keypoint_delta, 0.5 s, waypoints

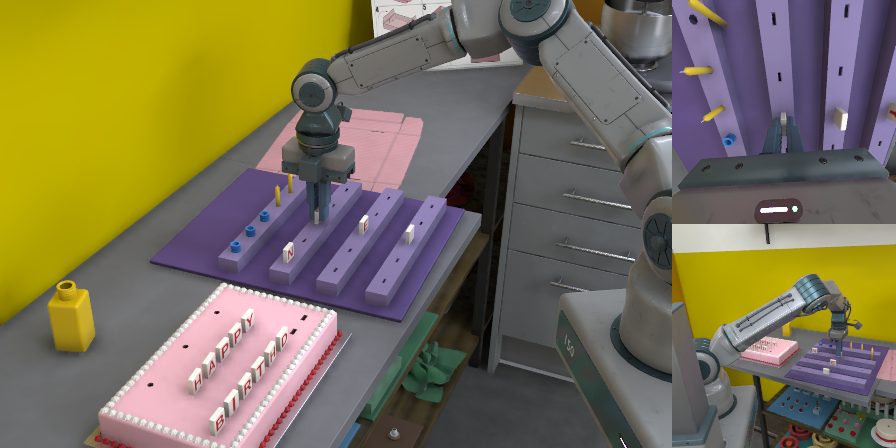R -27 751 1328, 0 100 0, 93 0 -38, 7. Base. Camera 804, 0 50 86, 100 0 0

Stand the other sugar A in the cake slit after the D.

R496431464504500499496500503 B500500500
